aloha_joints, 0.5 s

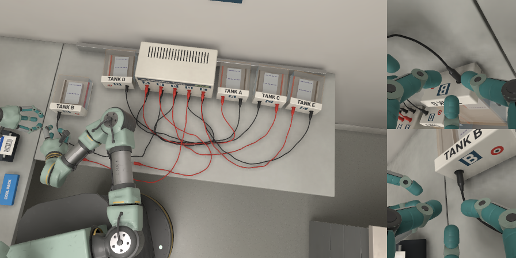R joints 87 10 -107 127 64 -120 -34, 497 43 105, 82 17 -54, -51 -19 -84, 25, tips 0 -21 147, 18 10 147, -18 10 146. L joints 81 36 -78 89 125 -87 -40, 560 103 106, 4 -48 -88, 42 80 -42, 25, tips 0 21 147, 18 -11 147, -18 -10 147. Torso joints 305. Base. Camera 99 -433 1242, 24 -5 -97, -22 -98 0
[1.421, 0.637, -1.362, 1.545, 2.173, -1.516, -0.694, 0.18, 0.000, 0.021, 0.147, 0.018, -0.011, 0.147, -0.018, -0.010, 0.147, 1.519, 0.167, -1.870, 2.211, 1.114, -2.101, -0.592, 0.18, 0.000, -0.021, 0.147, 0.018, 0.010, 0.147, -0.018, 0.010, 0.146, 0.305, 0.000, 0.000, 0.000]

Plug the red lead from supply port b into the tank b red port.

[1.427, 0.630, -1.367, 1.551, 2.168, -1.516, -0.678, 0.18, 0.000, 0.021, 0.147, 0.019, -0.010, 0.147, -0.017, -0.010, 0.146, 1.519, 0.178, -1.872, 2.226, 1.110, -2.106, -0.585, 0.18, 0.000, -0.021, 0.147, 0.019, 0.011, 0.147, -0.019, 0.011, 0.146, 0.305, -0.016, -0.045, 0.000]
